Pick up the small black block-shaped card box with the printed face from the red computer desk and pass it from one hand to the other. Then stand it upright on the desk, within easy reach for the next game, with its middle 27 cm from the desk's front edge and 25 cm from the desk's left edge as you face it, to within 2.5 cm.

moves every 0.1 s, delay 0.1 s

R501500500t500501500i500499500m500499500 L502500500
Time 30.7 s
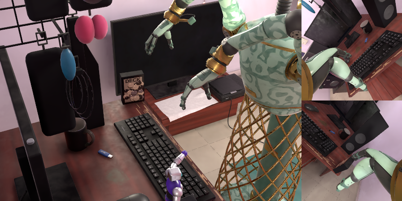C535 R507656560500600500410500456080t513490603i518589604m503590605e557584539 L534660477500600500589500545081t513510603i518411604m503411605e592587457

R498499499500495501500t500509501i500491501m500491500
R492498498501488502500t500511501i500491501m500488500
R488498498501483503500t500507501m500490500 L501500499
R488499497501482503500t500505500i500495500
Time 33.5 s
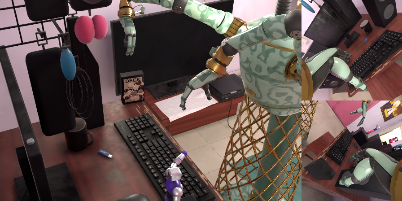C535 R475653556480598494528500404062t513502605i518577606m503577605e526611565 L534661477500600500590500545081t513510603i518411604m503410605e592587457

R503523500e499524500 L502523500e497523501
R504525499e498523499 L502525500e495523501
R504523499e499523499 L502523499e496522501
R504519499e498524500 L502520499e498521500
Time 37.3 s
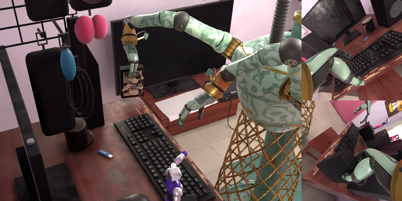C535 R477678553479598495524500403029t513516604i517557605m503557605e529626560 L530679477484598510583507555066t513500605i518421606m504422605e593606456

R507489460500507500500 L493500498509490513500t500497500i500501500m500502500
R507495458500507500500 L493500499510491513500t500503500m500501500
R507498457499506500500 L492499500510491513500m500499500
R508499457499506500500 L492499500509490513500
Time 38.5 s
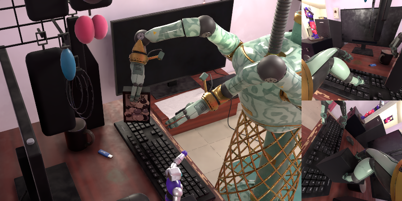C535 R484672499480598502495501400029t512516604i517557605m503557605e545618527 L516677477426562526542513590062t513498605i518424606m504423605e580618454

R506498469499505500500e499506494 L492500501509490513500
R505499473499504500500e498508494 L492500501509490513500
R505499477499503501500e497508495 L492499501509490513500
R504499481500503501500e496508496 L492500501509491513500
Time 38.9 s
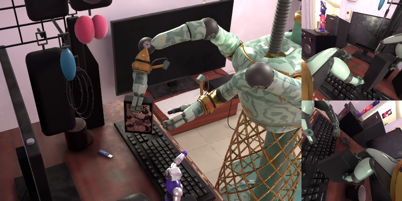C535 R486671485480598503487501401029t512516604i517557605m503557605e547619524 L512677477412542520526507596062t513498605i518424606m504423605e573625457

R503499487e495507497 L494500501507493510500
R503499495 L498500501504496505500
hold
R502499501499500500500
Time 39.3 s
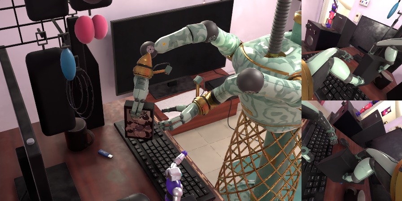C535 R487671479480598504485501401029t512516604i517557605m503557605e547620523 L508676477405527514515500599062t513498605i518424606m504423605e570630460

hold
R502500501
hold
L502499499
hold
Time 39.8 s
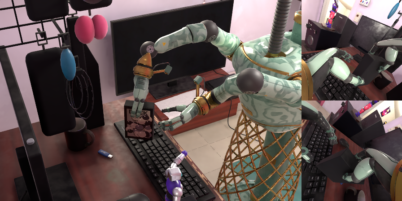C535 R487671479480598503485500401029t512516604i517557605m503557605e547620523 L508676477405527514515500599062t513498605i518424606m504423605e569630460

hold
hold
L490504502t500497500i500503500m500505500
L478508503
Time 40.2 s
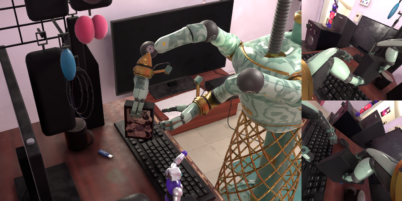C535 R487671479480598503485500401029t512516604i517557605m503557605e547620523 L508676477405527514515500599062t513498605i518424606m504423605e570630459

L474508503t500497500i500503500m500505500
L476507503t500497500i500503500m500505500
L480506503t500497500i500503500m500505500
L485504503t500497500i500503500m500505500
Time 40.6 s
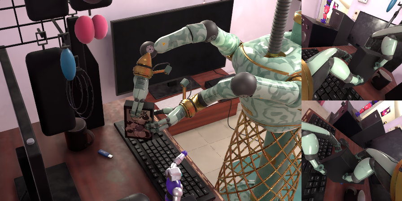C535 R487671479480598503484500401029t512516604i517557605m503557605e547620523 L496680478405528514514500599053t513494605i518428606m504430605e567635463

L493501502t500497500i500504500m500505500
Lt500497500m500505500
Lt500497500i500504500m500505500
L501500499t500496500i500505500m500505500
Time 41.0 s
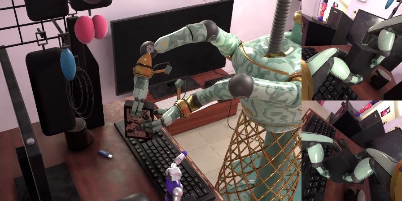C535 R487671479480598503485500401029t512516604i517557605m503557605e547620523 L493681479405528514515500599044t513491605i518432606m504436605e565637464

Lt500496500i500505500m500501500
Lt500496500i500506500
Lt500495500i500506500
Lt500495500i500507500
